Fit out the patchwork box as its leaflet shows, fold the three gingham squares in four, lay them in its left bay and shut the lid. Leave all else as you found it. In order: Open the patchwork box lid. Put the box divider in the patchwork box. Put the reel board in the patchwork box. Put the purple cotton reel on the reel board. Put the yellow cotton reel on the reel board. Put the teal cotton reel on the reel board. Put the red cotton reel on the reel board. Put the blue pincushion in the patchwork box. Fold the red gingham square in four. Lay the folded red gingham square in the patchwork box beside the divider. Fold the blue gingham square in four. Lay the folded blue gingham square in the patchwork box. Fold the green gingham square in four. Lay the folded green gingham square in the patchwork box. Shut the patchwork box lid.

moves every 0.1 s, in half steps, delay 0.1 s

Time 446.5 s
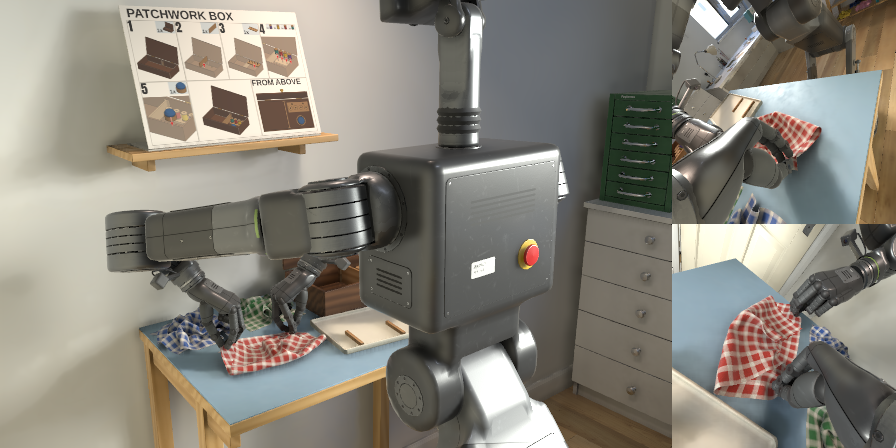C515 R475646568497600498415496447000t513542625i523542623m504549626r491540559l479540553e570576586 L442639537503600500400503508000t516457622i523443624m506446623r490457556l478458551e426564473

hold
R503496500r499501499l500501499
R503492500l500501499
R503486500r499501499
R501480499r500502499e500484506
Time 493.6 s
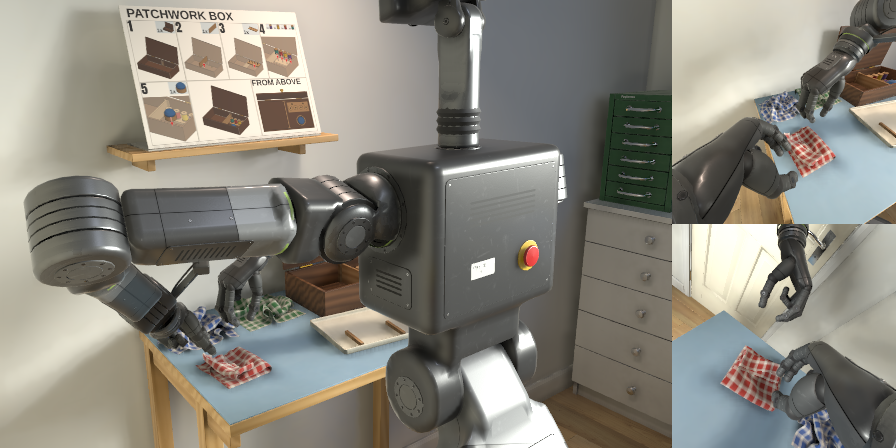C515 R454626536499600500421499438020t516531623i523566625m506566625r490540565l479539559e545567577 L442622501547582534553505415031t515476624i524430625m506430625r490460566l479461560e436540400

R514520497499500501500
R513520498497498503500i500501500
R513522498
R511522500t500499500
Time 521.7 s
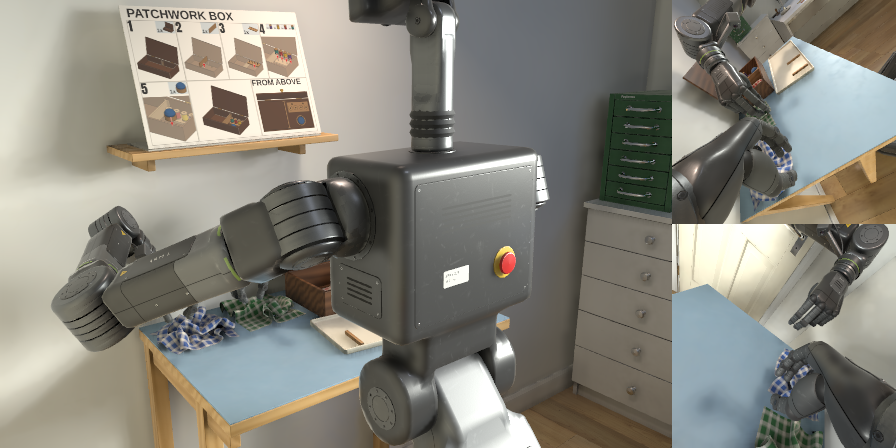C515 R454624565496600497419494442026t515526625i524567626m506567625r490540566l479539560e551573577 L421622534500600500419500441026t515474625i524433626m506432626r490460566l478461560e417582449

R472510501500506500500t500503500i500497500m500498500l501500500e471496487
R466516501500508503500t500503500m500499500
R463518501500510503500t500507498i500496499m500497499r500500498l500500499
R469524501499510501500t499500500i500499500m500499500r500500501l499500500
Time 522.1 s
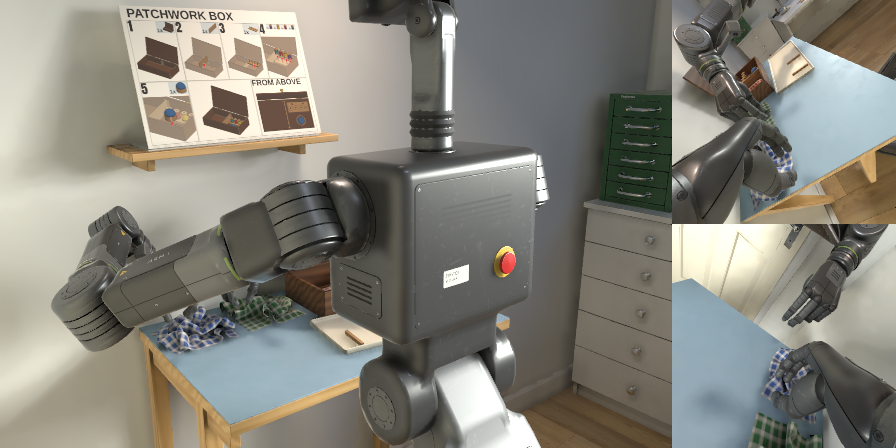C515 R448627566495600497416494446019t515531624i524564625m506565625r490540566l479539559e546573575 L420622534500600500419500441026t515474624i524433626m506432626r490460566l478461560e417582449

R473526502499510501500t500505499i499497499m500497499r500500499l500500499
R477528501500508503500t500496502i500501501m500500501r500500501l500500501
R483530501501506501500t501502500i500499500m500498500l501500500
R487534499t500497501i500501501m500501501l500500501
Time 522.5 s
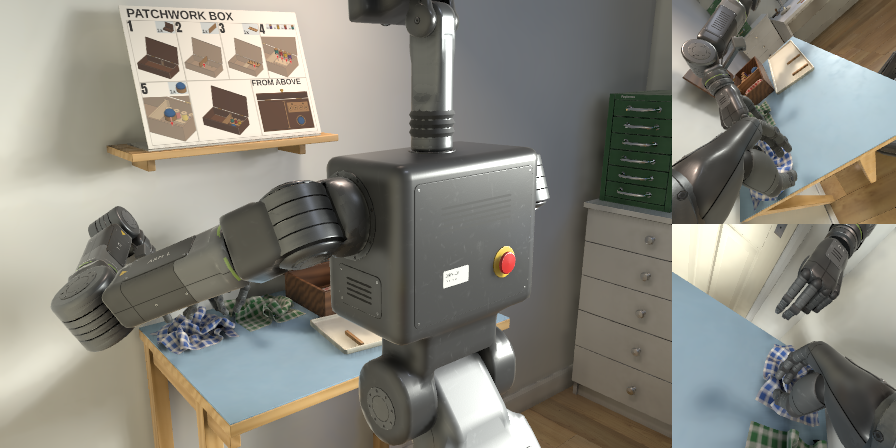C515 R441633566494600496413493451015t515533624i523562625m506563625r490540565l479539559e540576570 L420622534500600500419500441026t515474625i524433626m506432626r490460566l478461560e417582449

R493528499t500498500i500501500
R497518497
R501508499
R503500500
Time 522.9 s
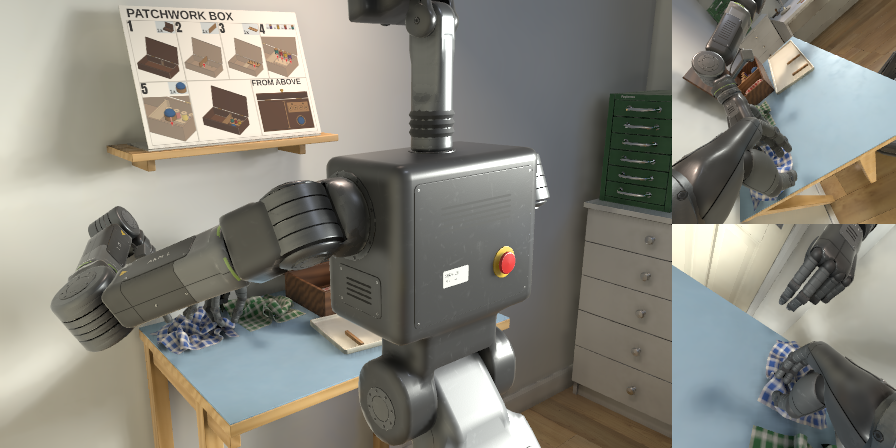C515 R440639566494600497413493452017t515531624i523563625m506563625r490540566l478539560e537579567 L420622534500600500419500441026t515474625i524433626m506432626r490460566l478461560e417582449

hold
hold
R503500500
R501504499
R501510499
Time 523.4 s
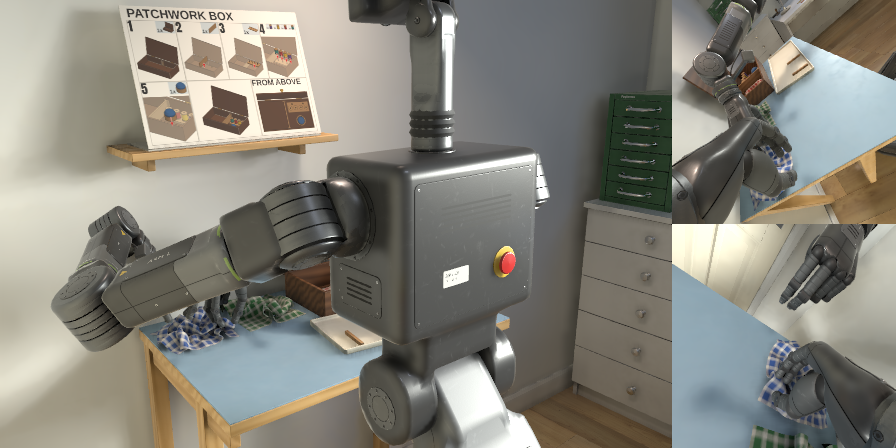C515 R440640566494600497413493452018t515530624i523563625m506563625r490540566l478539560e537579566 L421622534500600500419500441026t515474625i524433626m506432626r490460566l478461560e417582449

R501512499
R501514499
R501514499
R500514500
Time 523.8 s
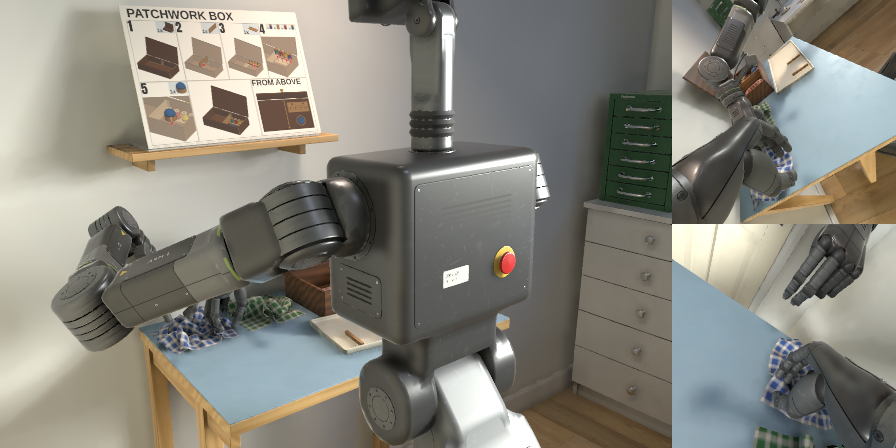C515 R439643566494600497413493452018t515530624i523563625m506563625r490540566l478539560e536581565 L420622534500600500419500441026t515474624i524433626m506432626r490460566l478461560e417582449

R499512499
R501510499
R503508500
hold
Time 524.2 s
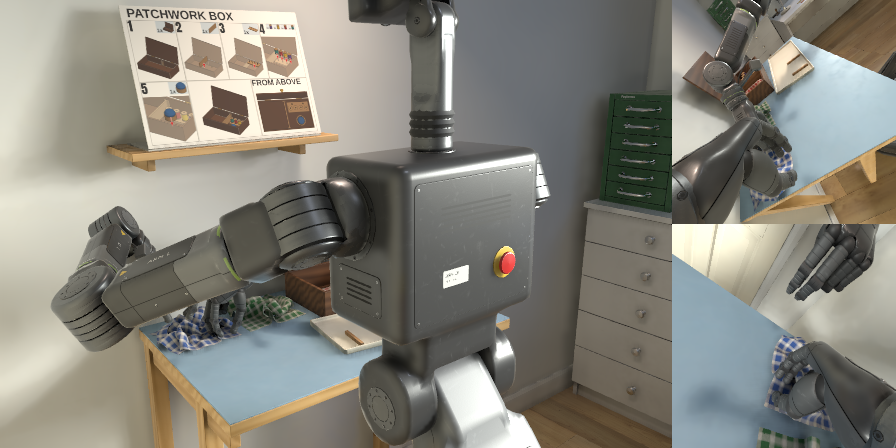C515 R439646566494600497413493452018t515530624i523563625m506563625r490540566l478539560e535582563 L420622534500600500419500441026t515474625i524433626m506432626r490460566l478461560e417582449

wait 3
Rt500501500i500498500m500498500
R501500499t500506499m500497499l501500499
Rt501512496i499494498m500494497r500500497l501500497
Rt501516495i499492498m500492497
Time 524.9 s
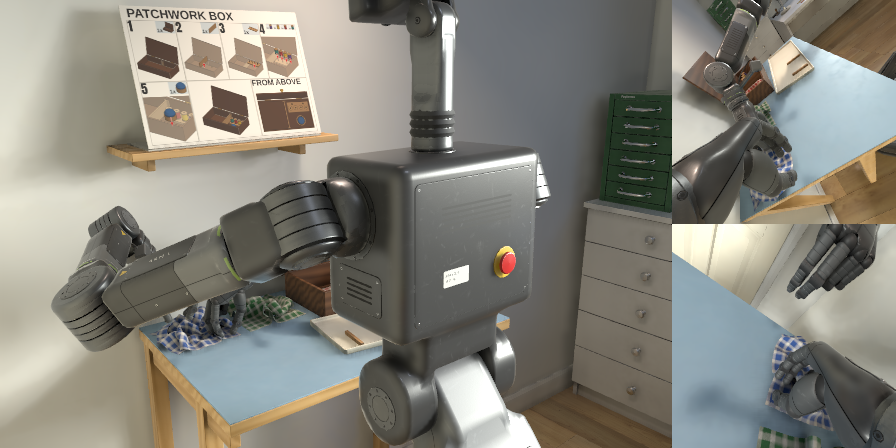C515 R439646566494600497413493452013t515534624i523561625m506561625r490540566l479539559e534582563 L421622534500600500419500441026t515474624i524433626m506432626r490460566l478461560e417582449

Rt501510497i499495498m500495498r500500497l501500497
R504498498i500497499m500497499r500500497l501500497
Rt500504499i500497499m500498499
Rt499492504i501501502m500500503r499500504l499500504
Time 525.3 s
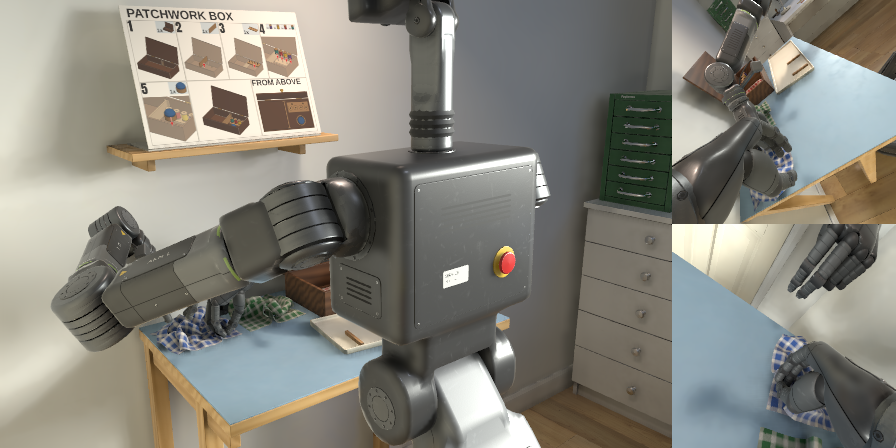C515 R439647566494600497413493452000t516545620i523556623m506555622r491540562l480539555e534583563 L420622535500600500419500441026t515474624i524433626m506432626r490460566l478461560e417582449

Rt499493504i501501502
Rt499496503i501499501m500499502
Rt500500501i500496500m500496500
Rt500502501i500495500m500495500
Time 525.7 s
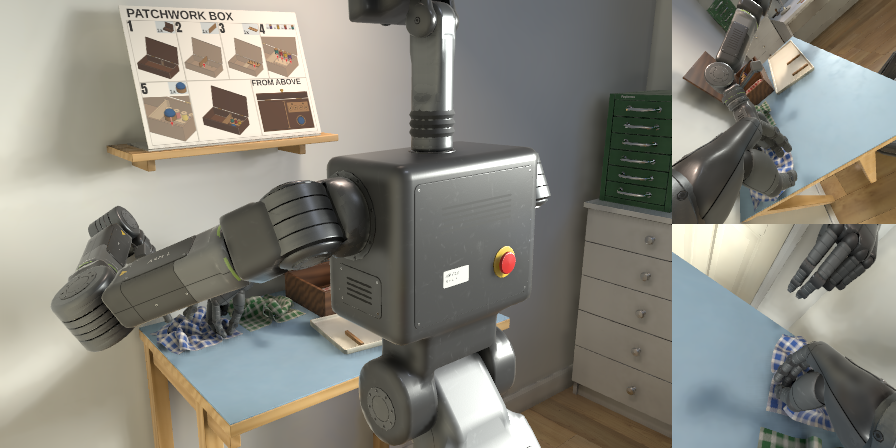C515 R439646566494600497413493452000t515541624i524556625m506554625r490540566l478539560e534583563 L421622534500600500419500441026t515474625i524433626m506432626r490460566l478461560e417582449

Rt500503501i500496500m500496500
Rt500503501i500495500m500495500
Rt500505500i500495500m500495500
Rm500497499
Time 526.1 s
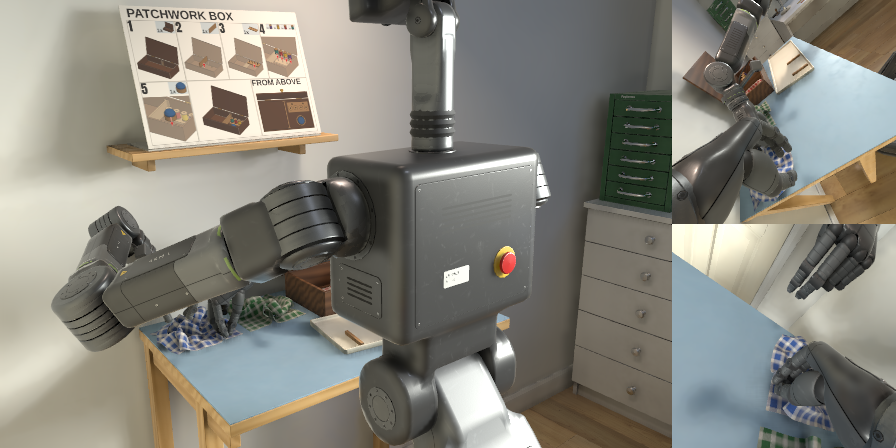C515 R439646566494600497413493452000t515542625i525552626m506550626r490540566l478539560e534582563 L421622534500600500419500441026t515474624i524433626m506432626r490460566l478461560e417582449

Rt500509497i498495498m500495497r500500499l501500499
R503502500t501518494i497491497m499491495r500500497l501500497
Rt501522492i496489496m499489494
Rr500500497
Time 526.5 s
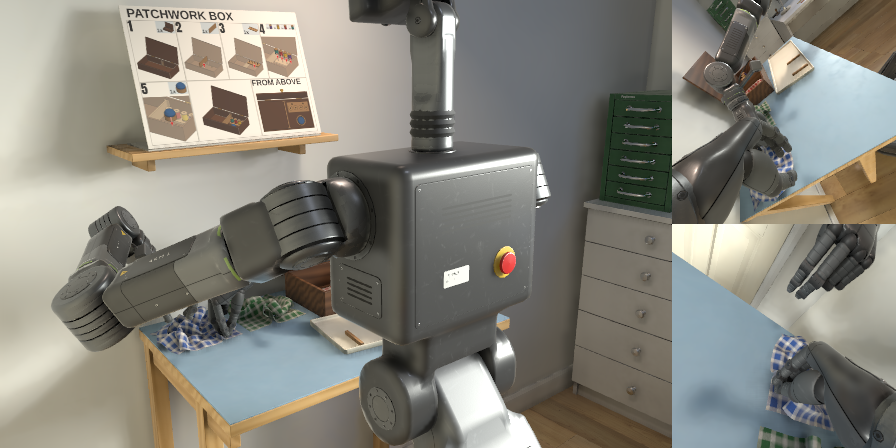C515 R439646566494600497413493452000t516544625i525550626m506549626r490540564l479539558e534582563 L421622534500600500419500441026t515474625i524433626m506432626r490460566l478461560e417582450

Rm498489495r500500497l501501497
Rt501521492m497490495
Rr500500497
Rr500501497l500500498
Rl500500498
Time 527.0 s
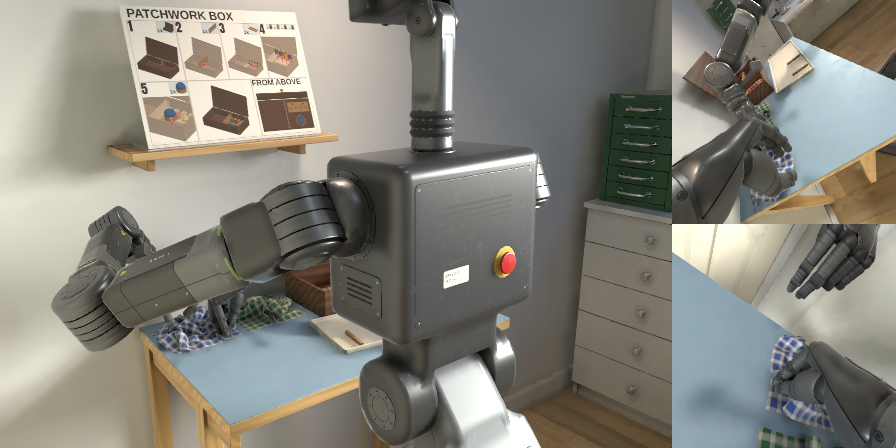C515 R439646566494600497413493452000t516544625i524549625m508548626r490540561l479540555e534582563 L421622534500600500419500441026t515474625i524433626m506432626r490460566l478461560e417582450

Rr500501497l500500498
Rl500501498
Rr500501498
hold
Rr500502499l500501499
hold
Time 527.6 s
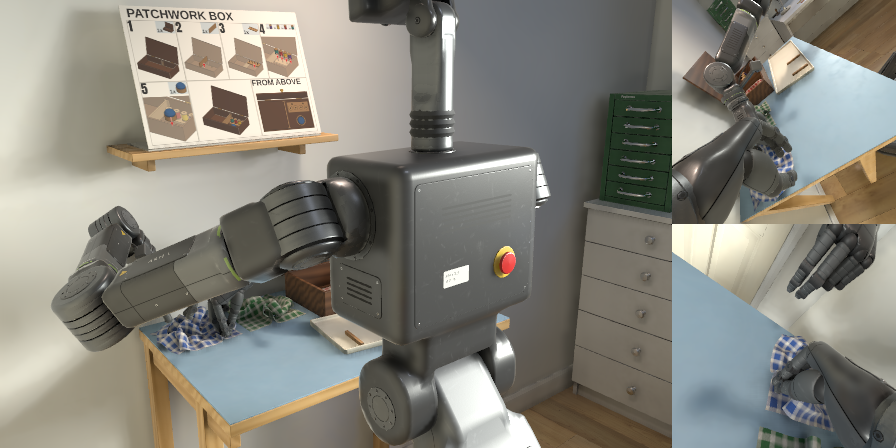C515 R439646566494600497413493452000t516544625i524549625m508548626r490542556l478542551e534582563 L421622534500600500419500441026t515474624i524433626m506432626r490460566l478461560e417582449

R504496498
R504488498
R503482500
R503482500
R503486500
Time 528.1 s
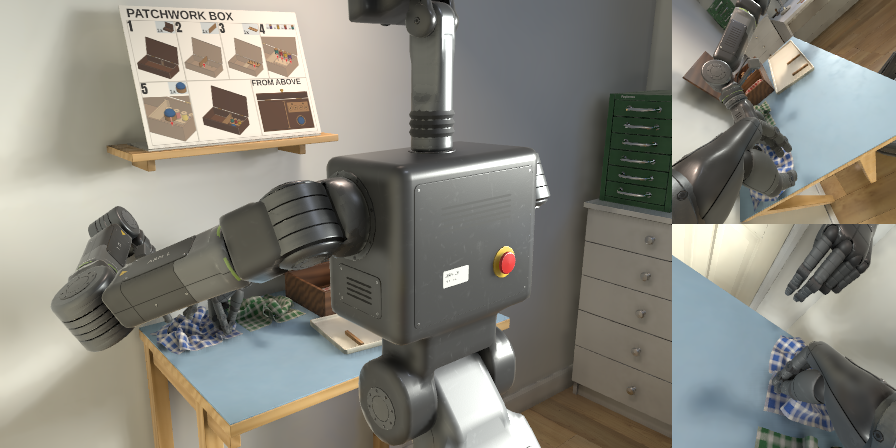C515 R439644566494600497413493452000t516544625i524549625m508548626r490543556l478542551e535582564 L420622535500600500419500441026t515474624i524433626m506432626r490460566l478461560e417582449

hold
Rt499500499i500501500m499503500r500499503l501499503
Rr500498506l501498505
Rt499500499r500498507l501498506
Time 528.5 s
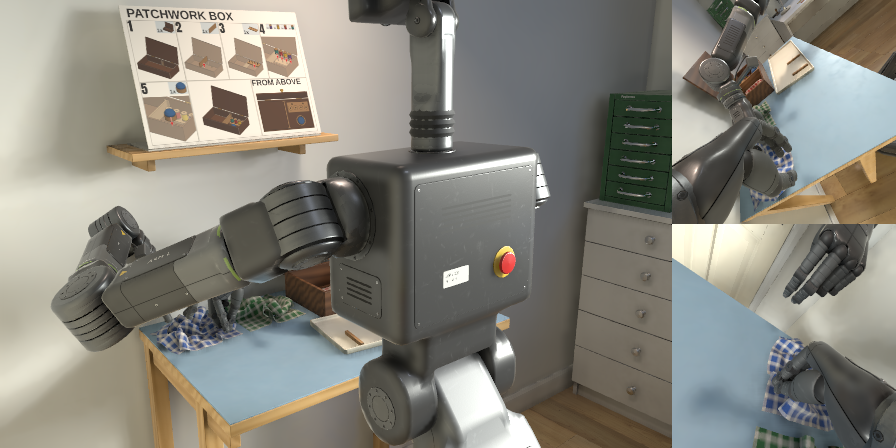C515 R439643566494600497413493452000t516542626i524550625m507549626r490542557l478541552e535581564 L420622534500600500419500441026t515474625i524433626m506432626r490460566l478461560e417582449

R503498497r500499506l500499505
Rt500503499i500501500
Rt500503499r500500502l500500502
Rm500500499
Rr500500501
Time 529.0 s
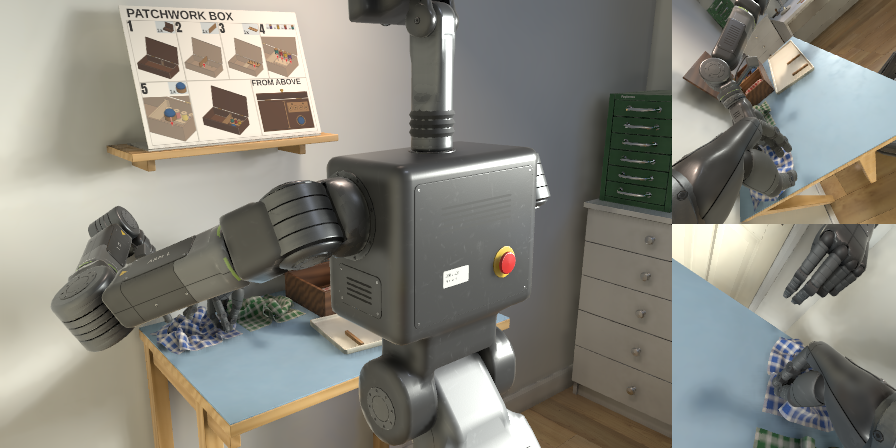C515 R439643566494600497413493452000t515541625i523549625m507550625r490541565l478540559e535581564 L420622534500600500419500441026t515474624i524433626m506432626r490460566l478461560e417582449

hold
Rt500504499m500499500
hold
Rr500500499
Rt500503499
hold
hold
Rr500500501
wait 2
Ri501502501
hold
Ri501502500
Rr500500499
